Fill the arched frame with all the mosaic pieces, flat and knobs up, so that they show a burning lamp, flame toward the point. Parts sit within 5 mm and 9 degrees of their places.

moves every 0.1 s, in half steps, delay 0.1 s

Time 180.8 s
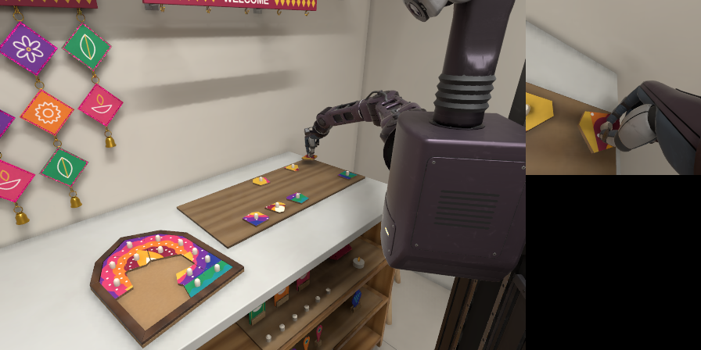C524 R545612554499600504469496595003t513528604i513551605m506537561r492534554l482533548e586550475

hold
R500496498
hold
hold
R487498480502496502500
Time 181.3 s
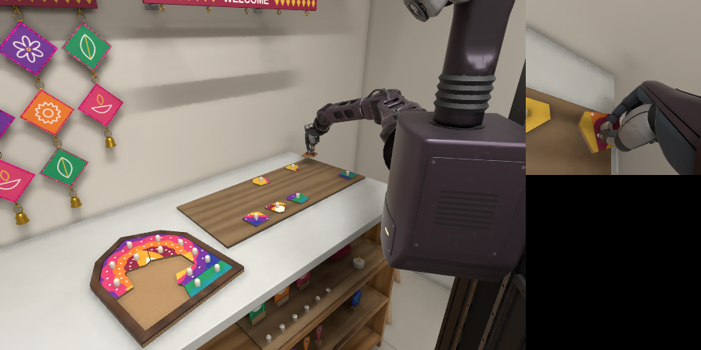C524 R545609555499600504469496595003t513528604i513551605m506537561r492534554l482533548e587549475

R472498460502492500500
R457498438500486500500
R446498421498482500500
R436500406500480500500
R428500395500478500500
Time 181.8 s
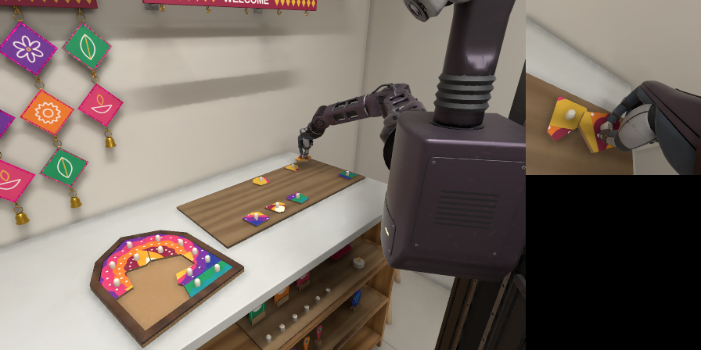C524 R535609541498600504459495591003t513529604i513551605m506537561r492534554l482533548e592545474

R426500392498476500500e508502499
R424500392498474500500
R424500394500476500500
R426500394500476500500
R426500394498476500500
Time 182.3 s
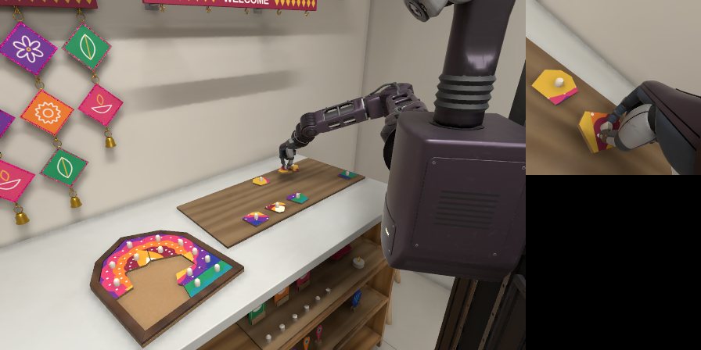C524 R516609513497600504440495580003t513528604i513551605m506537561r492534554l482533548e593545473

R426498394498476500500
R426500394498476500500
R426500394500476500500
R426500394500476500500
R426498394500476500500
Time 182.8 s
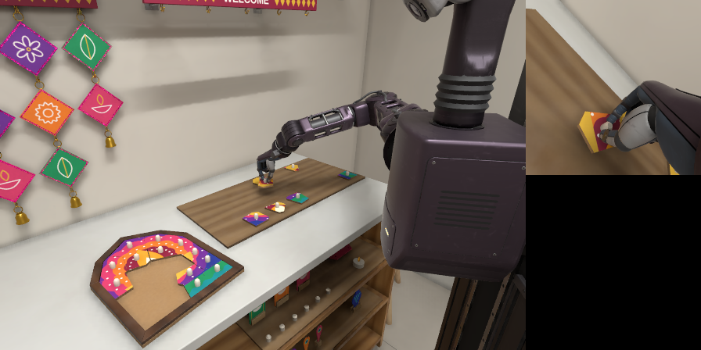C524 R496609485497600504424495565003t513529604i513551605m506537561r492534554l482533548e583551476

R426500394500474500500
R426500394500474498500e421534497
R426500394498476498500e412532491
R426498394498476500500e411532485
R426500394500476500500e408534477
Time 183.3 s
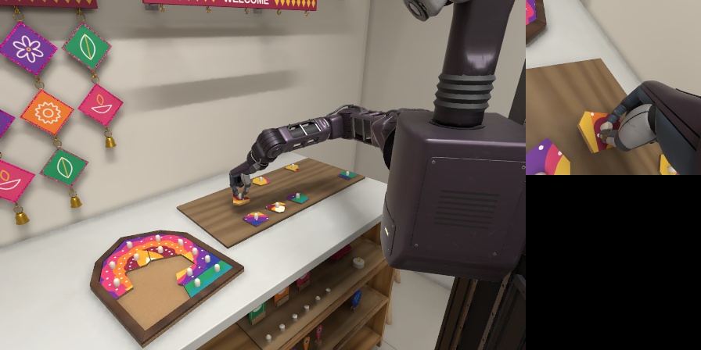C524 R477609458497600502412496547003t513529604i513551605m506537561r492534554l482533548e563560475

R426498396500476502500e407526471
R428500393500476502500
R428500393500476500500
R428498393500476500500e408512451
R428498393500476500500e409496447
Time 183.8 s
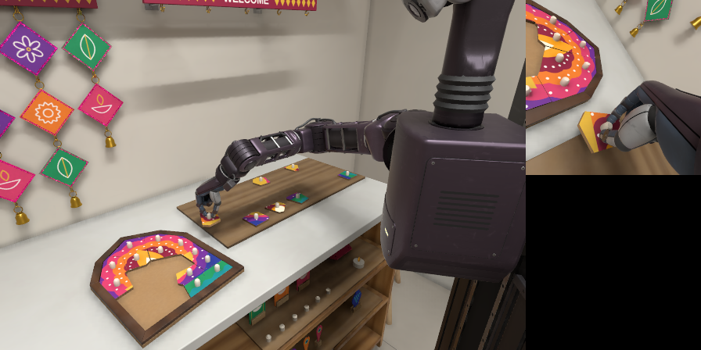C524 R458609430497600502404496526003t513529604i513551605m506537561r492534554l482533548e538568467

R428498393500476502500e412492440
R426498394500476502500
R428498393500476500500
R430500397500476500500
R438506408500480502500
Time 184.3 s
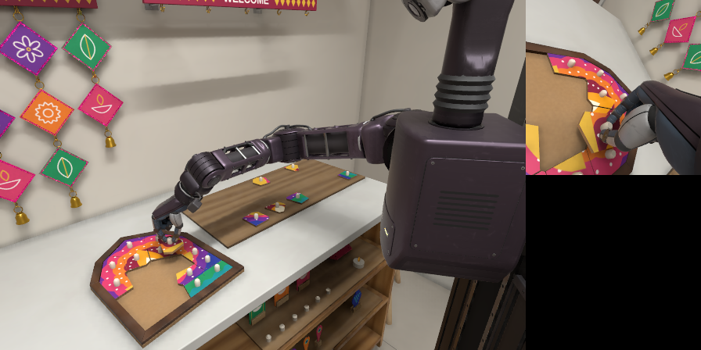C524 R439609402497600501400497505003t513529604i513551605m506537561r492534554l482533548e516568449

R451514424498484502500
R466514448498488500500
R479512469500492500500
R489506483
hold
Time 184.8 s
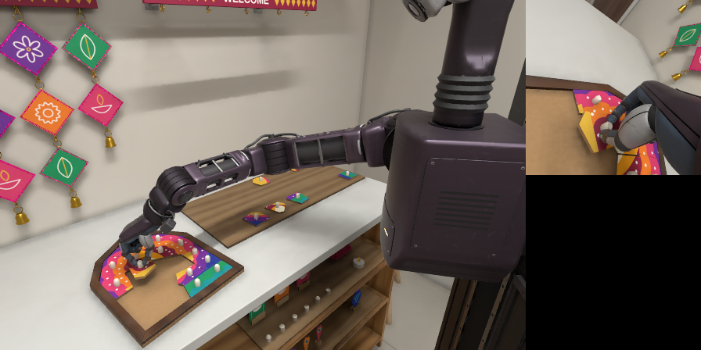C524 R428612387497600501400497493003t513529604i513551605m506537561r492534554l482533548e505569433

hold
hold
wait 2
R504498499
hold
hold
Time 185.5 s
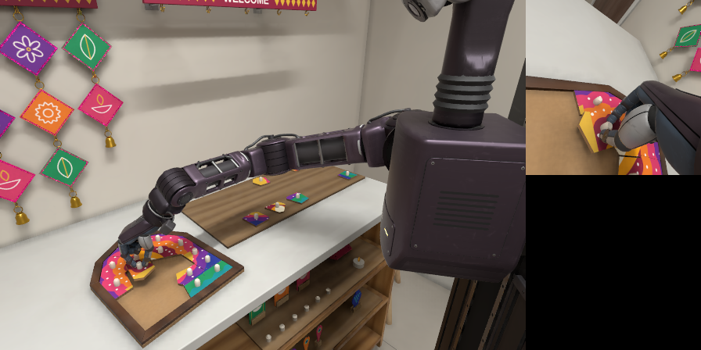C524 R428612387496600500400497493003t513529604i513551605m506537561r492534554l482533548e505569433

hold
R502504498e498496500
R501510496498500500500
R500514498
R502518498
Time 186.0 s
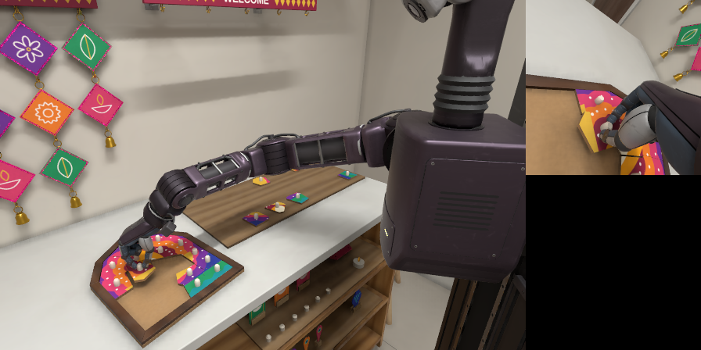C524 R428614387496600500400496493003t513529604i513551605m506537561r492534554l482533548e505569433

R502516498
R502512498
R500508498
R498506498
R496502501
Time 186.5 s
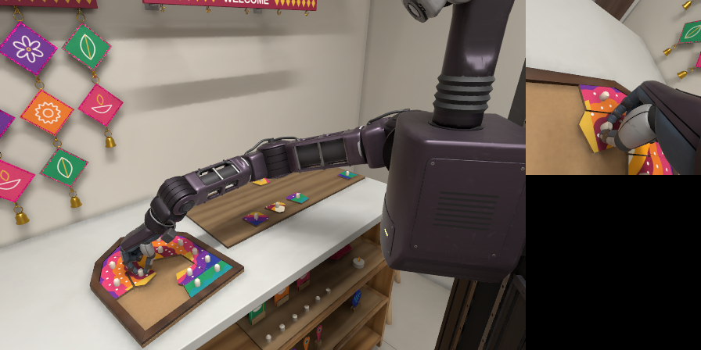C524 R428618387496600499400496493003t513529604i513551605m506537561r492534554l482533548e505571433

R494500501
hold
R500500498i500499500
Rt500501500
Rt500499500i500501500
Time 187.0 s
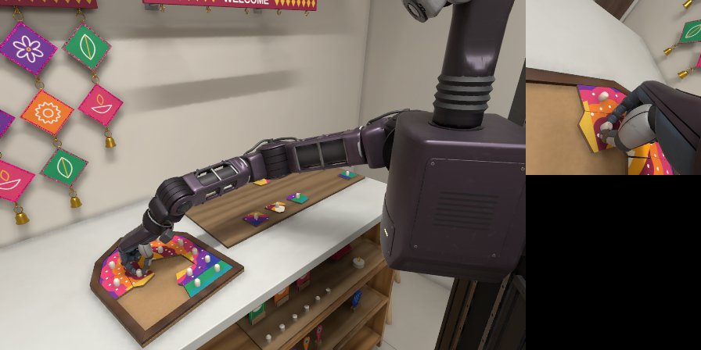C524 R427618388496600499400496493003t513529604i513551605m506537561r492534554l482533548e505571432

Rt500496500i500503500
Rt500495500i500504500
hold
Rt500497500m500500501r500500501l500500501
Ri499502500
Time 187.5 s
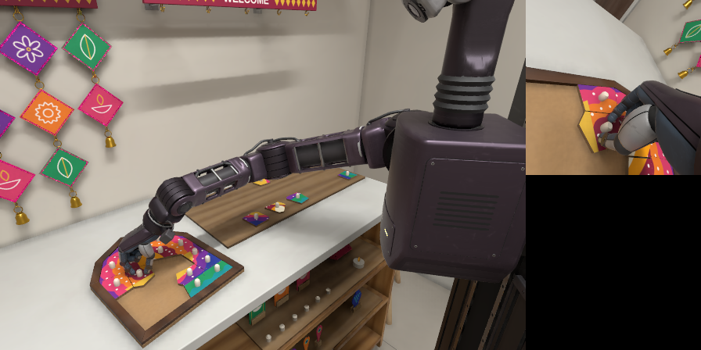C524 R427618388496600499400496493010t513523604i513555605m506537561r492534554l482533548e505571432

Rt500497500i499503500m500500501r500500501l500500501
R500488498m500500501r500500501l500500501
R502476500i500502500
R504464501
R509458505500500502500
R520460513
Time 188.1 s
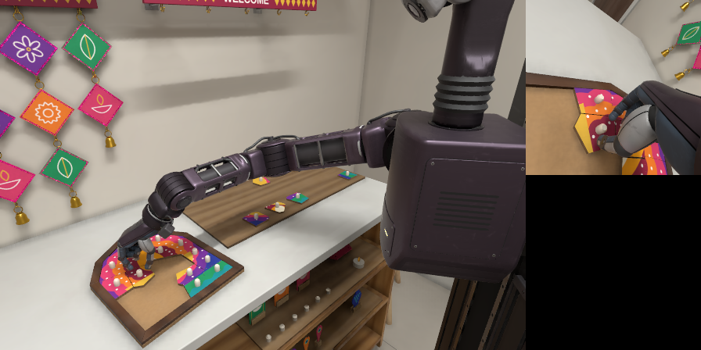C524 R427614388496600500400496493014t512521604i513558605m506537562r492534555l482533550e505570433

R532470524
R525482519
hold
hold
hold
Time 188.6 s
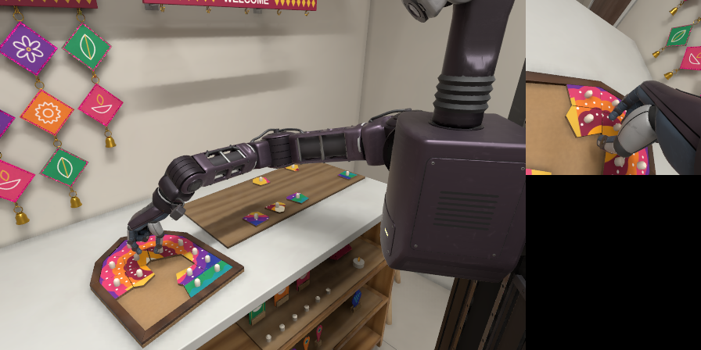C524 R432608392496600499400496493015t512521604i513558605m506537562r492534555l482533550e508567439

hold
R514498514502494502500
R531498530502486502500e528494542
R550500549500478500500e548490566
R564500561500470500500
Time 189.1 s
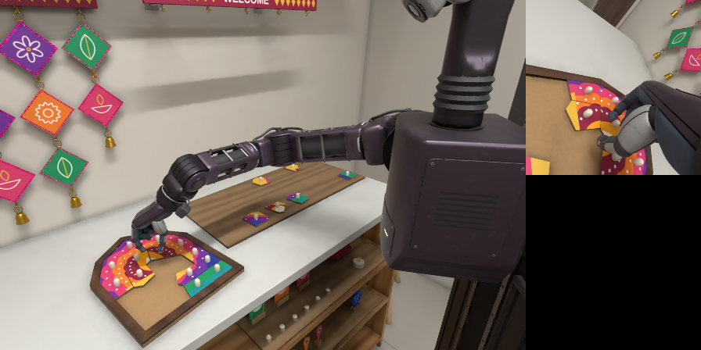C524 R434608395495600500401495488015t512521604i513558605m506537562r492534555l482533550e510567443

R578500576500464500500
R585498583500462498500
R587498586500462498500
R585500587500460498500
R585500587500460500500
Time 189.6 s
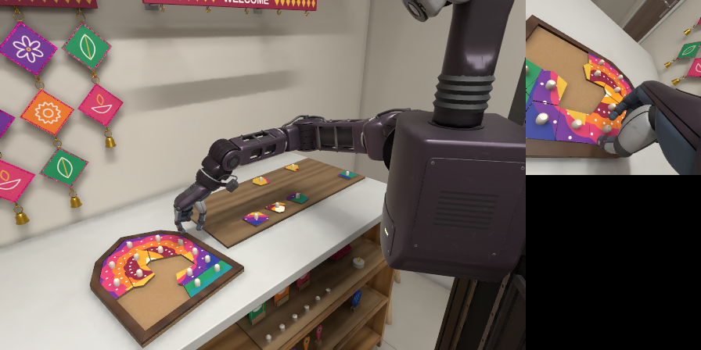C524 R454608415495600499409495459015t512521604i513558605m506537562r492534555l482533550e532564464

R587500586500460500500
R587498586500460498500
R585498587502460498500
R585500587502460498500
R586500589500460498500
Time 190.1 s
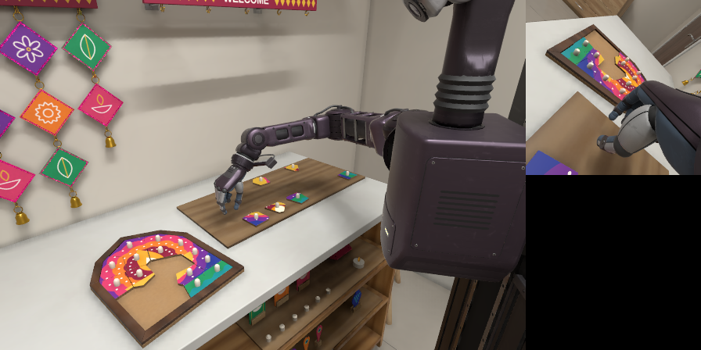C524 R476608438496600498429496430015t512521604i513558605m506537562r492534555l482533550e556560474

R588500588500458498500
R585498587500460500500
R573498574500466500500
R561500560500472498500
R543500542500478498500
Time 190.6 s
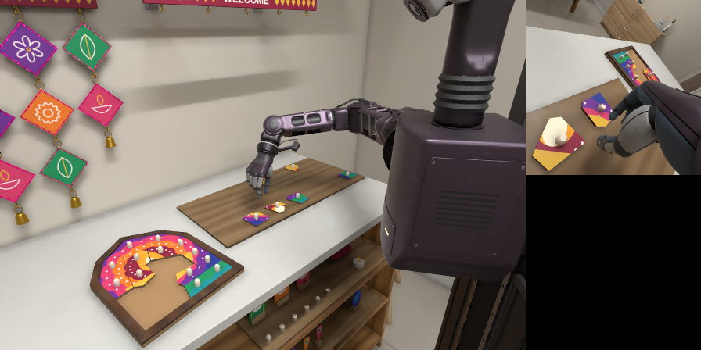C524 R498608460497600496457495410015t512521604i513558605m506537562r492534555l482533550e571556476

R528500526500486498500
R514500512
R505500503
hold
hold
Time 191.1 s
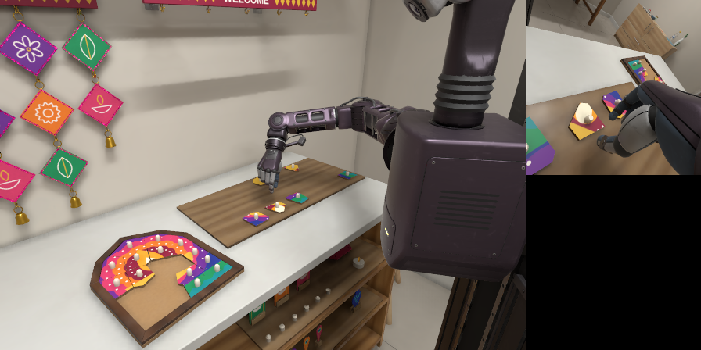C524 R504608467498600496467495406015t512521604i513558605m506537562r492534555l482533550e573555476

hold
hold
R504508485
R508518475t500501500i500499500
R510526470t500503500i500498500m500500499r500500499
R508530473i500497500m500499500r499500500
